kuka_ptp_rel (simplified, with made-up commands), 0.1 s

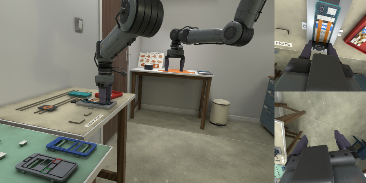R joints 8 -4 -12 89 -14 -98 27, 462 -120 165, 0 0 -100, 0 -100 0, 94. L joints -19 0 15 95 -19 -76 64, 290 322 34, 0 0 -100, 86 -51 0, 52. Torso joints 647. Base. Camera -489 376 268, 94 -26 -24, -25 -97 4

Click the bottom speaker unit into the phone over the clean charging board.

L: GRIP(63.2)
